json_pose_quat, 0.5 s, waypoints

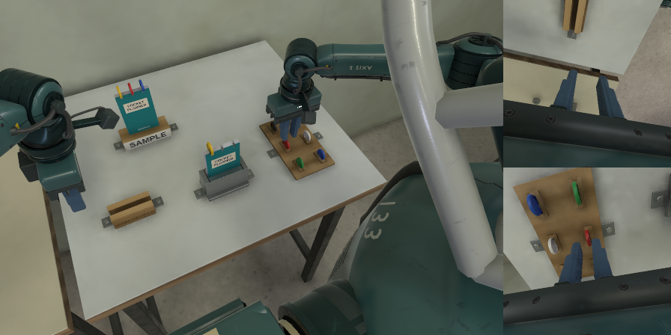R 509 -130 860, -1 2 -100, 1 100 2, 16. L 457 327 985, 1 11 -99, -100 1 -1, 30. Base. Camera 53 215 1492, 52 -28 -81, -46 -89 2
{"right": {"position": [0.509, -0.130, 0.860], "rotation": [0.004, -0.007, -1.000, -0.009], "gripper": 0.016}, "left": {"position": [0.457, 0.327, 0.985], "rotation": [0.041, -0.704, 0.708, 0.037], "gripper": 0.030}, "base": [0.000, 0.000, 0.000]}

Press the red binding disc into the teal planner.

{"right": {"position": [0.508, -0.128, 0.834], "rotation": [0.001, -0.007, -1.000, -0.009]}}
